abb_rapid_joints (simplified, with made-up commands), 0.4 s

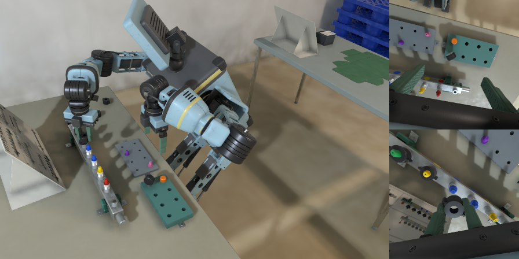R joints 136 -5 -90 55 -77 97 -167, 566 61 171, -1 1 -100, -75 67 1, 33. L joints 159 63 -92 120 120 -107 62, 382 290 257, 0 1 -100, 0 100 1, 110. Torso joints 324. Base. Camera 783 1100 994, -46 -65 -60, -85 52 8
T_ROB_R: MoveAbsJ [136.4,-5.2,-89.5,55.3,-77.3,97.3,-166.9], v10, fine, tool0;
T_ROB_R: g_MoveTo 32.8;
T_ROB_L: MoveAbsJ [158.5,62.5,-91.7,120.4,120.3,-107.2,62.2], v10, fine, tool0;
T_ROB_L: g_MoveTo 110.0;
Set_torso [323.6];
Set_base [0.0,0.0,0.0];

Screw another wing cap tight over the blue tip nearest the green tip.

T_ROB_R: MoveAbsJ [132.9,-1.7,-91.1,63.2,-79.4,93.4,-163.2], v150, fine, tool0;
T_ROB_R: g_MoveTo 26.1;
T_ROB_L: MoveAbsJ [158.5,62.6,-91.7,120.4,120.3,-107.2,62.1], v10, fine, tool0;
Set_base [-0.1,0.2,0.0];
